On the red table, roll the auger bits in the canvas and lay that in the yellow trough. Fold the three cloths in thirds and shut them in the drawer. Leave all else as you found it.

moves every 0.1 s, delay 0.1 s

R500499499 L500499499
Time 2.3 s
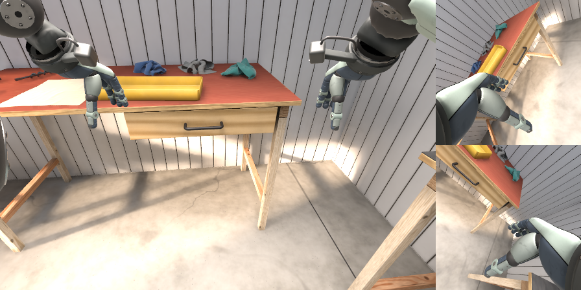C533 R554543344500600500517500599081t513490603i518589604m503590605r489590602e562516259 L445544346500600500484500401080t513510603i518411604m503411605r489410602e463513266 E510533

L500498499
R500496499e500497501 L500496499e500497501
R500493499e501493501 L500493499e501493501
R500489498e501489501 L500489499e501489501
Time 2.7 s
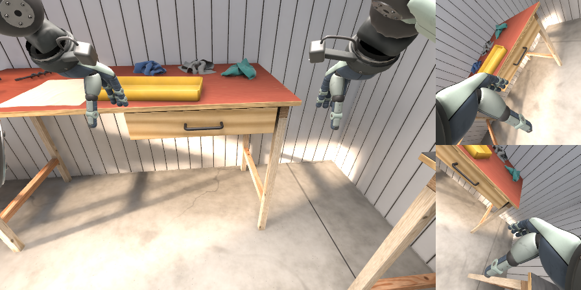C533 R554543344500600500517500599081t513490603i518589604m503590605r489590602e562516259 L445544346500600500484500401080t513510603i518411604m503411605r489410602e463513266 E510533

R501486498e500487501 L500485499e500487501
R500482499e500483501 L500482499e500483501
R500478499e499480502 L500479498e500480501
R500475499e498479502 L500476498e499478501
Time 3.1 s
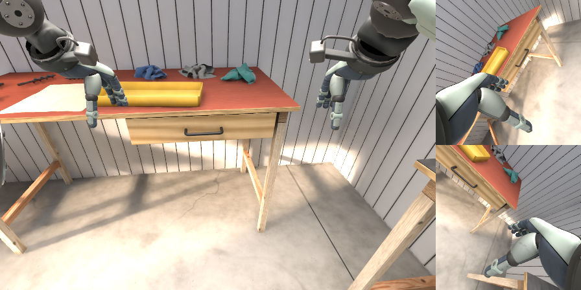C533 R554543344500600500517500599081t513490603i518589604m503590605r489590602e562516259 L445544346500600500484500401080t513510603i518411604m503411605r489410602e463513266 E510533

R500473499e495479502 L500472499e496478501
R500474499e495479502 L500473499e495478501
R500477499e498480502 L500477499e498479501
R500477499e499480502 L501477499e499479501
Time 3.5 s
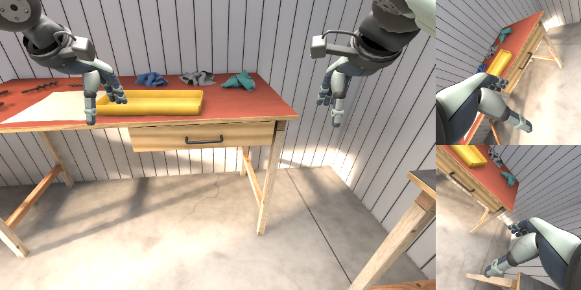C533 R554542344500600500517500599081t513490603i518589604m503590605r489590602e561516259 L445542346500600500484500401080t513510603i518411604m503411605r489410602e462512266 E510533

R501478499e499479502 L501477499e500479502
R500478499e499479501 L500478499e500479502
R500478498e500479501 L500478499e500479501
R500479498e501479501 L500479499e501479501
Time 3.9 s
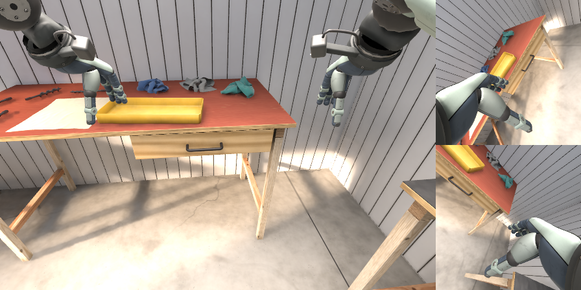C533 R554541344500600500517500599081t513490603i518589604m503590605r489590602e560516259 L445542346500600500484500401080t513510603i518411604m503411605r489410602e462512266 E510533

R500478499e500479501 L500478498e500479501
R500479499e500479502 L501479499e501479502
R500477499e500479502 L501477499e500478501
R501476499e499478502 L500476499e499478501
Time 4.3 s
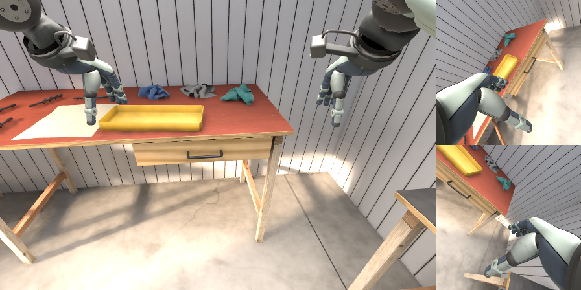C533 R554542344500600500517500599081t513490603i518589604m503590605r489590602e561516259 L445542346500600500484500401080t513510603i518411604m503411605r489410602e462513266 E510533

R500477498e499478501 L500477498e499478501
R500479498e500479501 L500478498e500479502
R500478499e499480502 L500477499e499479502
R500477499e499479502 L500477499e499479502
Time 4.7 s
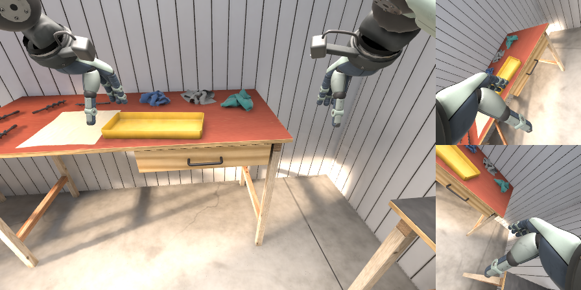C533 R554541344500600500517500599081t513490603i518589604m503590605r489590602e560516259 L445542346500600500484500401080t513510603i518411604m503411605r489410602e462512266 E510533

R500479499e500479502 L500479499e500479501
R500479498e501479501 L500479499e501479501
R501477498e499479502 L501477499e500479501
R501477498e499479502 L500478498e500479502
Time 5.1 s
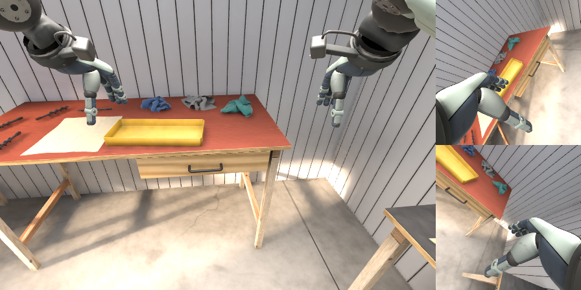C533 R554542344500600500517500599081t513490603i518589604m503590605r489590602e561516259 L445542346500600500484500401080t513510603i518411604m503411605r489410602e462512266 E510533

R500477499e499479502 L500477498e499479501
R500479499e500479501 L500478499e500479501
R500478499e499479502 L500477499e499479501
R500477498e499479502 L500478499e500479502
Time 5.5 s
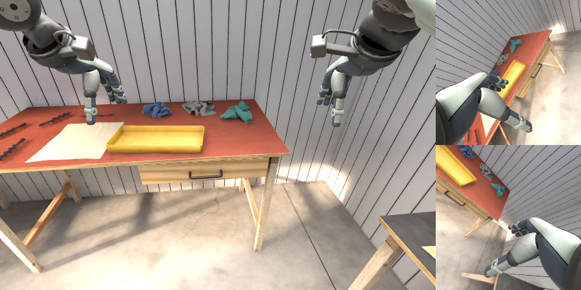C533 R554542344500600500517500599081t513490603i518589604m503590605r489590602e561516259 L445542346500600500484500401080t513510603i518411604m503411605r489410602e462512266 E510533

R500477498e499479502 L500477498e500479502
R500478499e500479501 L501478498e500479501
R500479499e501479501 L501478499e500479501
R500478498e500479502 L500478499e500478501
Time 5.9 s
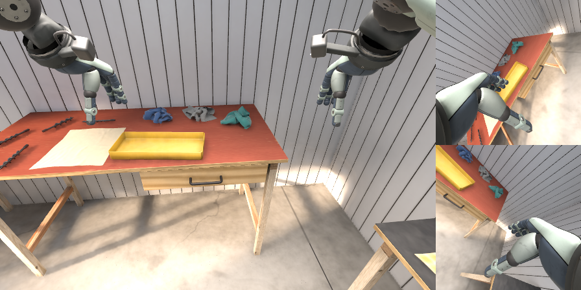C533 R554542344500600500517500599081t513490603i518589604m503590605r489590602e561516259 L445542346500600500484500401080t513510603i518411604m503411605r489410602e462512266 E510533

R501478498e500479502 L500477499e500479502
R500478499e500479502 L500478498e500479502
R500477499e499479502 L500477498e499478502
R500477498e499479502 L500477498e499478501
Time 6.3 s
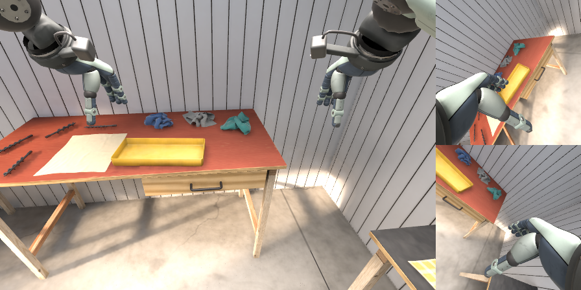C533 R554542344500600500517500599081t513490603i518589604m503590605r489590602e561516259 L445542346500600500484500401080t513510603i518411604m503411605r489410602e462513266 E510533

R500478498e500479501 L500478499e500479501
R500479498e501479501 L500479499e501479502
R501482498e504479501 L501482499e503480502
R501486499e505482501 L501485498e504482502
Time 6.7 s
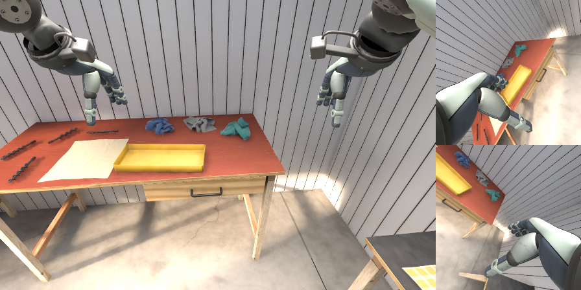C533 R554542344500600500517500599081t513490603i518589604m503590605r489590602e562516259 L445543346500600500484500401080t513510603i518411604m503411605r489410602e463513266 E510533

R501489499e503487501 L501488498e502487502
R500492498e500493502 L500492499e500492502
R500495498e499497502 L499496499
Re498500502
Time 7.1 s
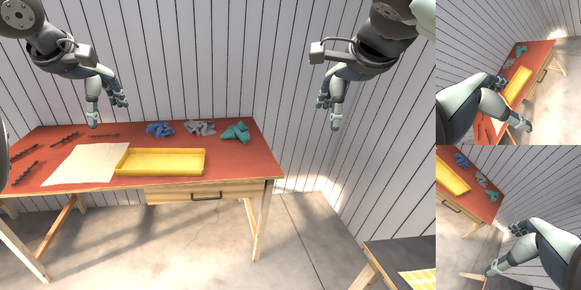C533 R554544344500600500517500599081t513490603i518589604m503590605r489590602e563516259 L445544346500600500484500401080t513510603i518411604m503411605r489410602e463513266 E510533

hold
hold
R500499498 L501498498
hold
E512503
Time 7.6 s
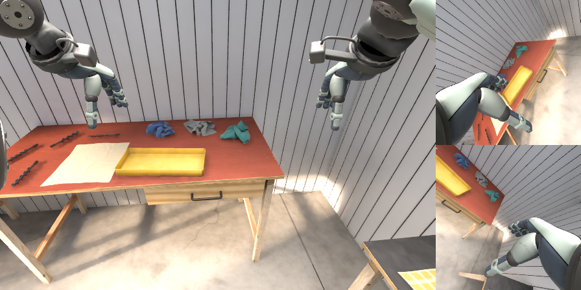C533 R554543344500600500517500599081t513490603i518589604m503590605r489590602e562516259 L445544346500600500484500401080t513510603i518411604m503411605r489410602e463513266 E510533

E537509
E565515
E578519
E568516
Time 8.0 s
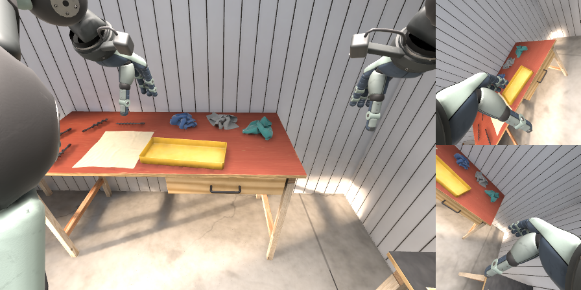C536 R576542331500600500536500593081t513490603i518589604m503590605r489590602e567515246 L470543355500600500464500407080t513510603i518411604m503411605r489410602e472512273 E521536

hold
hold
hold
hold
